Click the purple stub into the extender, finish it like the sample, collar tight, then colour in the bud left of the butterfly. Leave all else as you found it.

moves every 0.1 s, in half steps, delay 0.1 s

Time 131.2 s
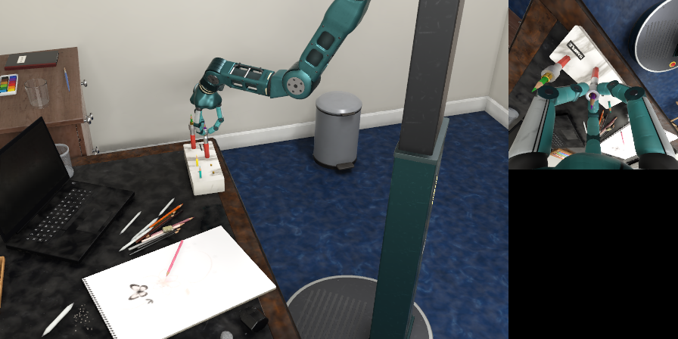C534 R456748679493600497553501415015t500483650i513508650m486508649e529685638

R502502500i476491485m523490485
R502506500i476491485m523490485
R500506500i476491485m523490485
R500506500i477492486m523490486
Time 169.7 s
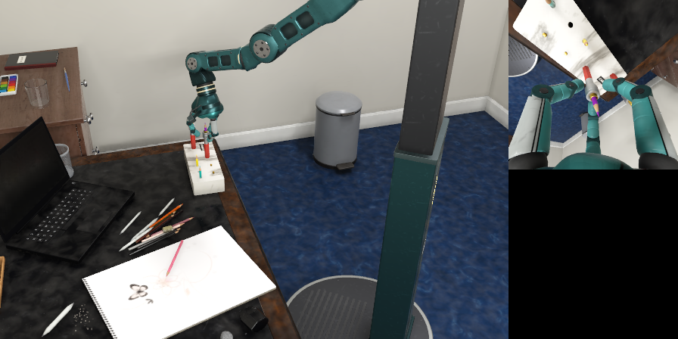C534 R456751678487598517441479578035t500474652i522513652m478513652e507664653

R502500500500386498500
R500498500500386500500
R500500500500386500500
R500500502500386500500
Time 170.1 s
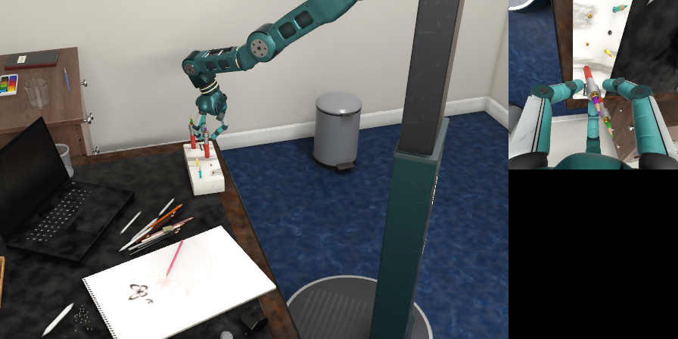C534 R456751678479598501402479506035t500474652i522513652m478513652e505663652

R500500502502388500500
R498500500502386500500
R498500500502386500500
R498500500500386500500
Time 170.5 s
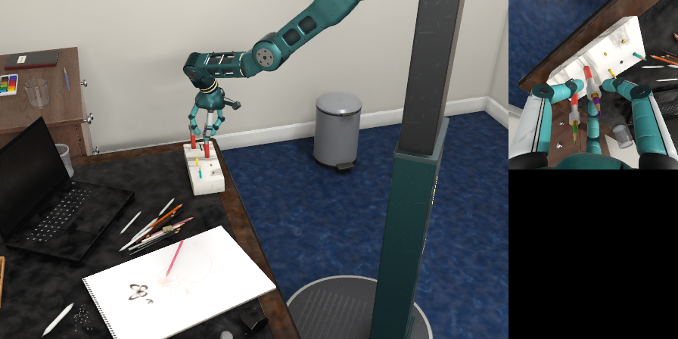C534 R456751678485598485432479430035t500474652i522513652m478513652e508668648

R498502500500386500500
R498500502502392500500
R500500500502402500500i499499500
R500500500500418502500t500506500i494497500m505497500
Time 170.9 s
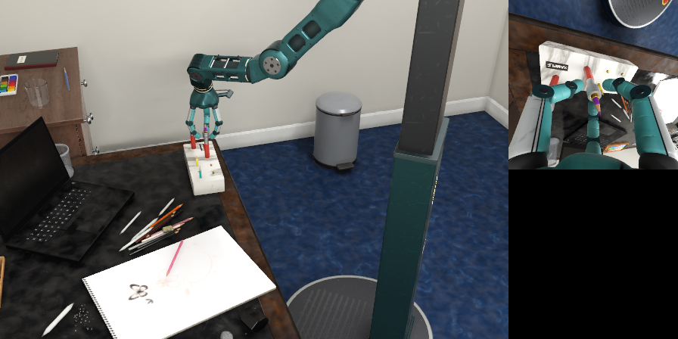C534 R456751678501598479505479402035t500474652i522513652m478513652e513673646

R500500500500436502500t500511500i491495500m510494500
R500500500502460500500t500504499i495497498m505497498
R500502500500484500500t500500501i499499500m501500500
Rt500503499i495497498m504498498
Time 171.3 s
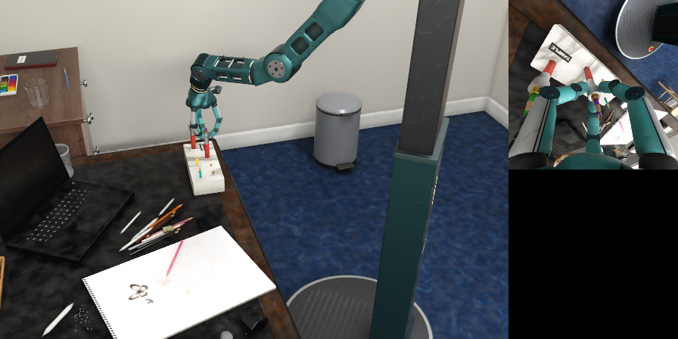C534 R456751678510598482544479413021t500481652i516509652m484509652e516676645

Rt500513495i484491492m515491493
Rt500522489i475485484m525485485
Rt500523487i473484480m527484481
Ri473485481
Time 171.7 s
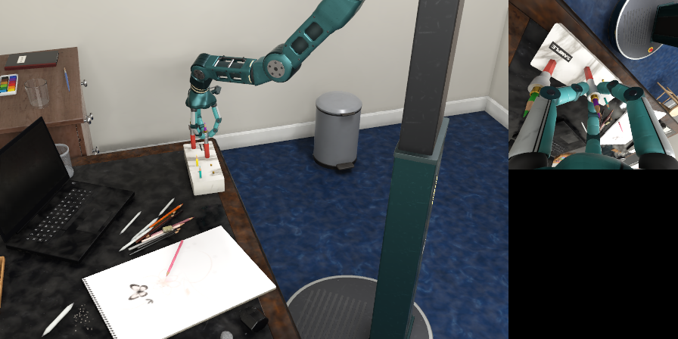C534 R456751678509598481544479413016t500484652i514508651m486508651e516675645

Rt500521488m526485482
R502498498500516500500
R502498498500536500500
R502500498500558500500
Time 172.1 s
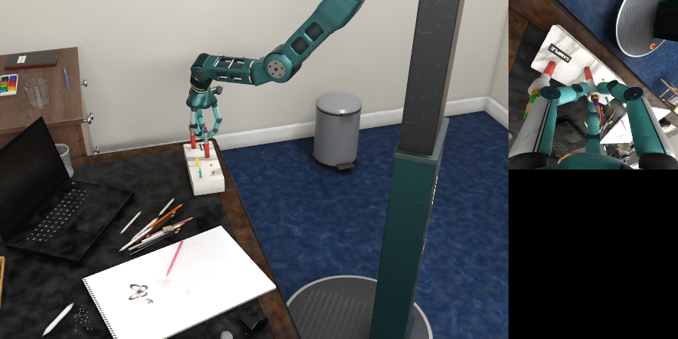C534 R456751678507598481536479409015t500484651i514508651m486508651e516676645

R502500498500576500500
R502500498498592500500
R502500498498602500500
R502500498500604498500
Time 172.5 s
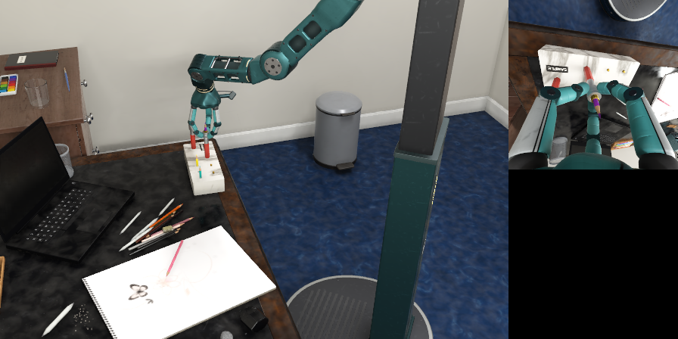C534 R456751678497598479488479403015t500484651i514508651m486508651e514674645

R500500498500606498500
R500500498498606500500
R500498498498606500500
R500498498498606500500
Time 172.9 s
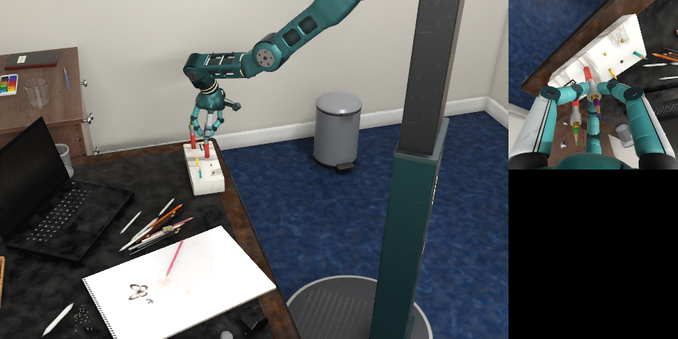C534 R456751678482598489417479449015t500484651i514508651m486508651e508669648

R498500500500606500500
R498500500500606500500
R500498498500606500500
R498498500500606500500
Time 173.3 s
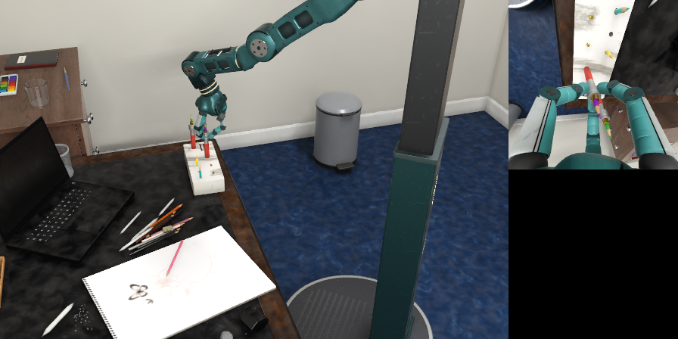C534 R456751677480598505405479524015t500484651i514508651m486508651e504663651

R498500500500608502500
R498500502500606502500
R498500500500606502500
R498500502500606502500
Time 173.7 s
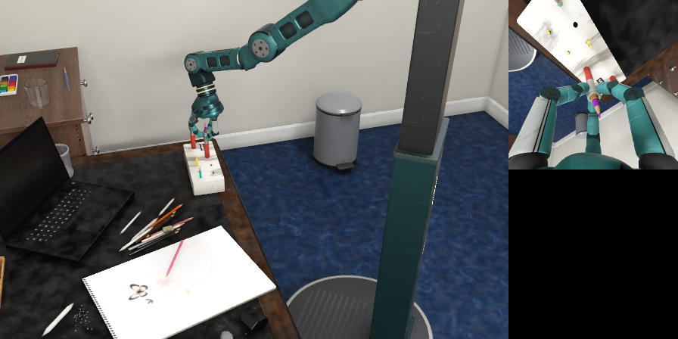C534 R456751677490598518451479585015t500484651i514508651m486508651e506664653

R498500502500606500500
R500500502500606500500
R500500502500606502500
R500500502500606502500
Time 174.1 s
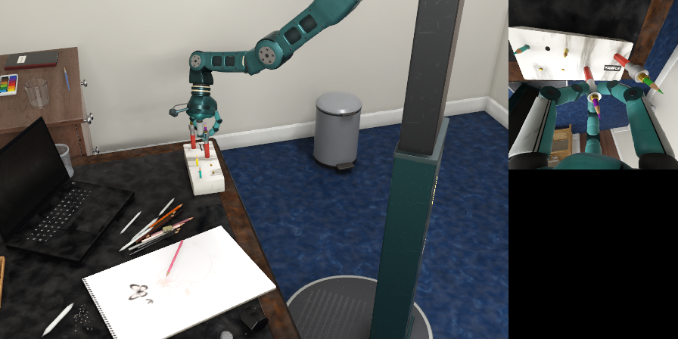C534 R456751677506598520527479594015t500484651i514508651m486508651e511669652

R499500504500606500500
R499500504502606500500
R502500502502606500500
R502500502502600500500
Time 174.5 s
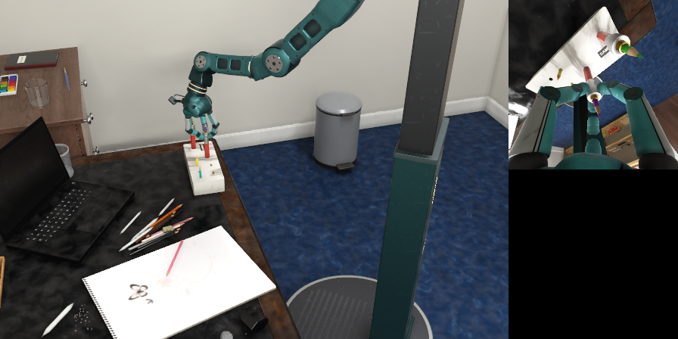C534 R456751678518598509586479546015t500484651i514508651m486508651e515674649

R502500502500592500500t500518490i476486483m525487483
R502500500500578500500t500508496i488494494m512494494
R500500500500560498500t500499500i500500501m500500501
R500500500502534498500i501500500m499500500
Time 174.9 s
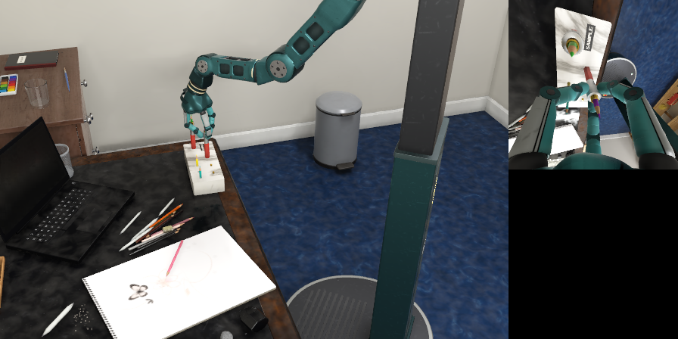C534 R456751678520598496597480485016t500483651i514508652m486508651e518676647

R500500500502508500500t500499500i501501500m499501500
R500502498500482500500t500499500i501501499m499501499
R502500498500460500500t500497499i503502499m497502499
R502500498500438500500t500493500i507504500m494504500
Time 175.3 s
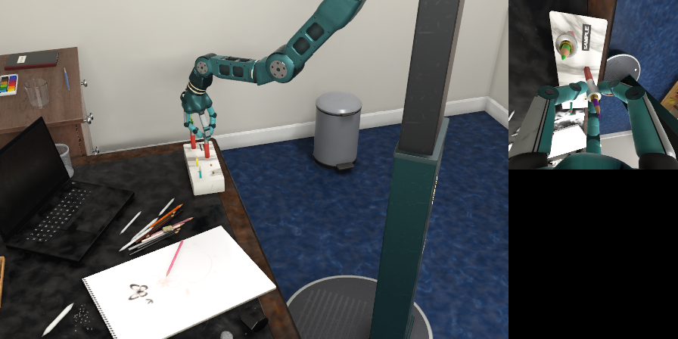C534 R456751678520598497597479485021t500481652i516509652m483510652e518676646

R500500498500418500500
R500500498500402500500m496502501
R500500498500390500500t500498501
R500500498500386500500
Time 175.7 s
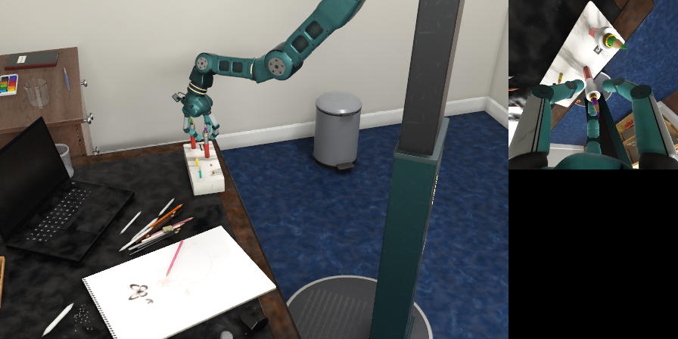C534 R456751678518598510586479547034t500474652i522513652m478513652e517675648

R500498500500386500500
R502498500500386500500
R502500500498386500500
R502500500498386498500
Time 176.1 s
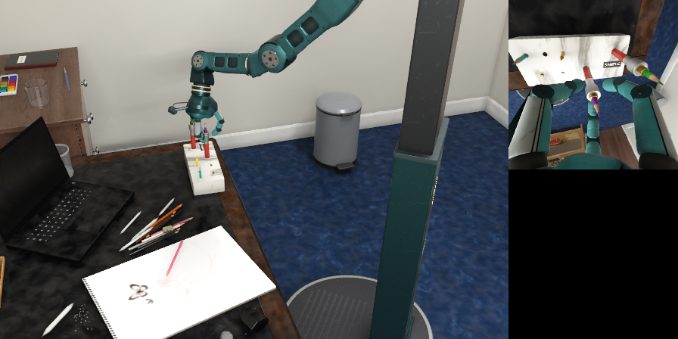C534 R456751678504598521521479595036t500474653i523513652m478513652e513671651

R500498500500386500500
R502500500500386500500
R502500500500386500500
R500498500500386500500
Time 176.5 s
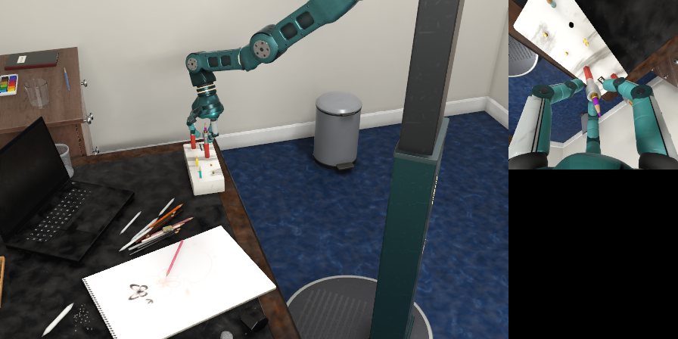C534 R456751678489598518450479584036t500474653i523513652m478513652e507664653

R502498500500388498500
R500498502502386498500
R500500500500386500500
R500500500500388500500
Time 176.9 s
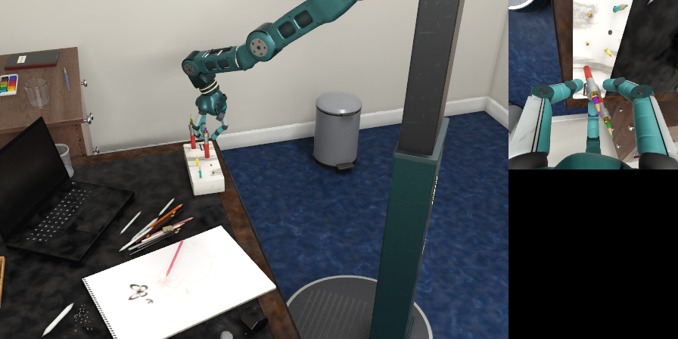C534 R456751678479598501402479506036t500474653i523513652m478513652e504663652

R500500502502386500500
R500500500502386500500
R498500500500386500500
R498500500500386500500
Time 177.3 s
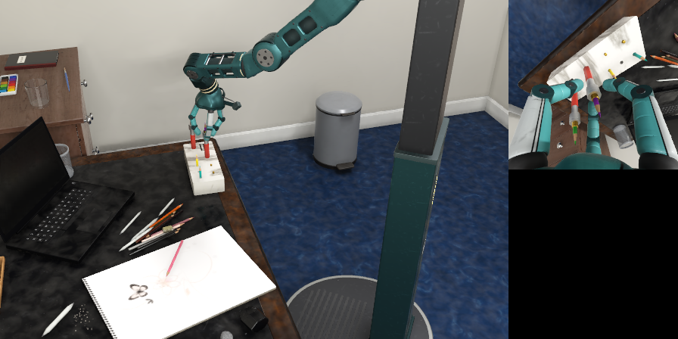C534 R456751678483598486424479438036t500474653i523513652m478513652e508668648

R498502500502386500500
R498502500502392500500
R500500500500400500500t500501500
R500500500500418502500t500507500i495497500m505497500
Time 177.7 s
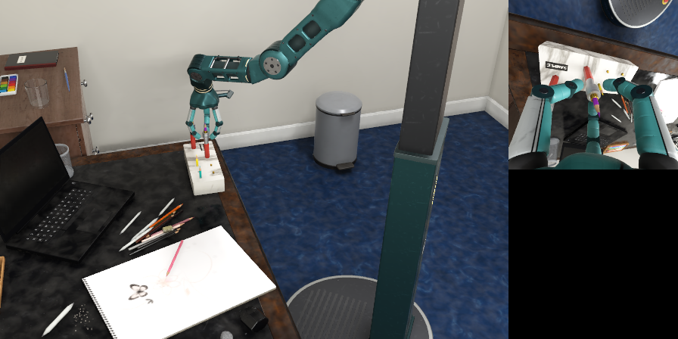C534 R456751678501598479505479402036t500474653i523513652m478513652e513673645

R500500500502436502500t500512500i490494500m510494500
R500500500502460500500t500508500i493496500m507496500
R500500500500484500500t500507497i491495496m509495496
Rt500514493i483490490m517490490
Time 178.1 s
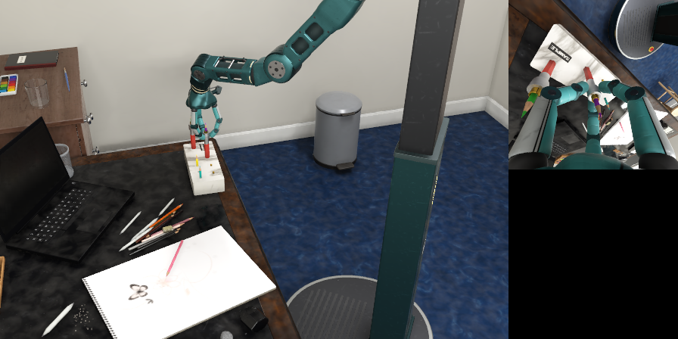C534 R456751678509598482543480412020t500483653i516509652m484509653e516676645

Rt500520489i477486484m524486484
Rt500515492i482490489m519489489
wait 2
Rt500514493
R500500498
